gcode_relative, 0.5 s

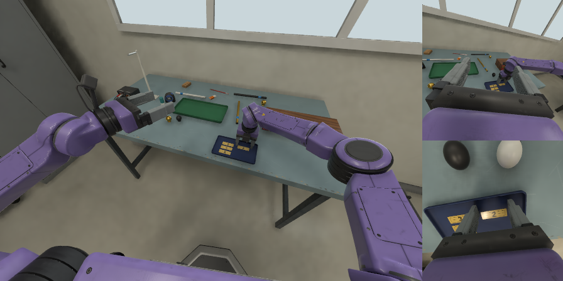R 634 -104 20, 10 -2 -99, -20 -98 0, 64. L 470 204 349, 81 -59 -7, -58 -81 5, 94. Base. Camera 129 10 572, 68 8 -73, 12 -99 0

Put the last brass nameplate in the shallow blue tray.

T1 G91 G1 X1.0 Y-22.3 Z29.8 A-0.9 B-3.9 C0.0 S64.2
